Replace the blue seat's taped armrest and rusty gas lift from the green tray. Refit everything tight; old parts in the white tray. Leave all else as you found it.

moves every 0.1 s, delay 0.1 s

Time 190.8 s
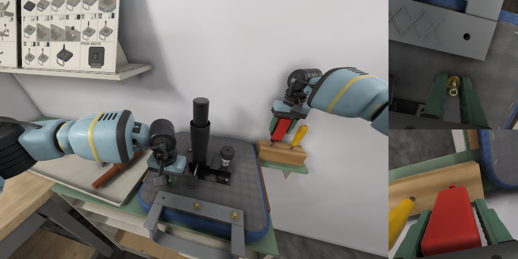C535 R593581360500600500403500524043e606532284 L480604315500600501402500522017e407540291 E500535

R501500500500500500490
R501500500500500500490
R501500500500500499490
hold
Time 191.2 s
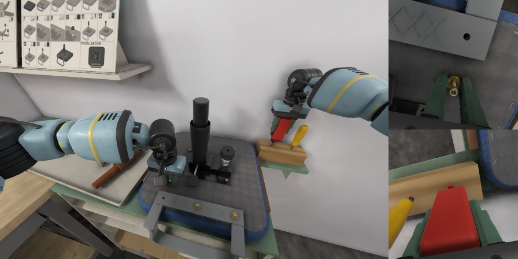C535 R593581360499600500403499524042e606532284 L480604315500600501402500522017e407540291 E500535

hold
hold
hold
hold
L500489500
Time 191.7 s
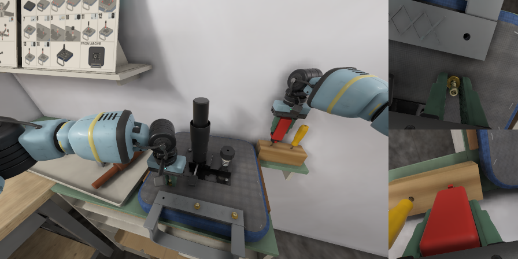C535 R593581360500600500403499523042e606532284 L480604315500600501402500522017e407540291 E500535

L500476498
L498473490
L496479480e491485494
L493488469
